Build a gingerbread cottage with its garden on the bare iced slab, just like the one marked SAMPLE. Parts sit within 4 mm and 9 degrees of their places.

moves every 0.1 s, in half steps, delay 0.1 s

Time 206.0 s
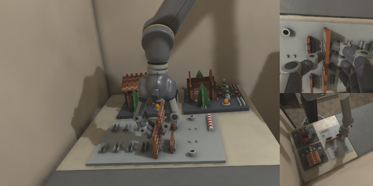C518 R500594444487599502402487517013t500481676i530517678m500517678r470516678e579455446

Rt500505500i500496500m500495500
Ri500496500m500495500r500494500
Rt500505500i500496500m500494500r500494500
Rt500499500i500496500m500494500r500499500
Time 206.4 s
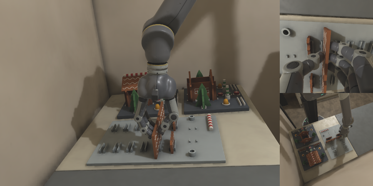C518 R501594444487599502402487517005t500484676i530513678m500513678r470512679e579455446

Ri500495500m500499500
Rt500505498i500499499m500498498r500497498
Rt500510496i500499499m500497498r500495498
R501498502t500514495i500498499m500495498r500493498
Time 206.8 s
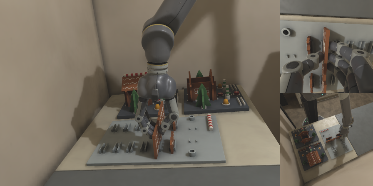C518 R501594444487599502402487517004t500484676i530512678m500511678r470511678e579455446

R501484502t500512495i500496498m500495498
R500468500
R500450500t500510496r500493497
R503436501499502498500m500494498
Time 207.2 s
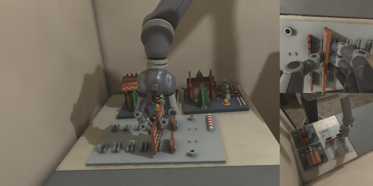C518 R501589444487599502402487517002t500486676i530512678m500511678r470510679e581453446

R507418510502506499500
R514408524505512497500
R527424543510520498500
R538452562514530496500
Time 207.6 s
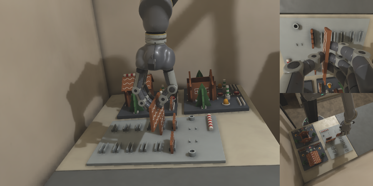C518 R504569449488599507404486526002t500486676i530512678m500511678r470510678e591441445

R540472572518534496500
R540482572519534498500
R541488569520534500500
R542488571520532500500
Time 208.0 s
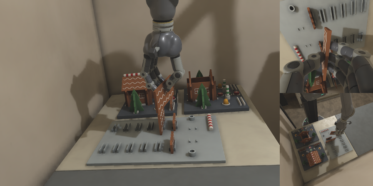C518 R512565464492598521412483545002t500486676i530512678m500511678r470510678e595438443

R542490571521532501500
R542490571521534503500
R540490570520532504500
R540490570520532506500
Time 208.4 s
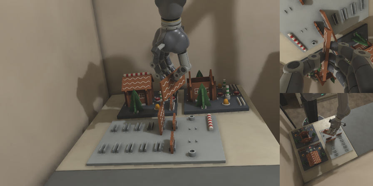C518 R521562480497593536426474562002t500486676i530512678m500511678r470510678e598437438

R542492571523530507500
R541492569521530508500
R541492569522530509500
R540494572522530509500e493512477
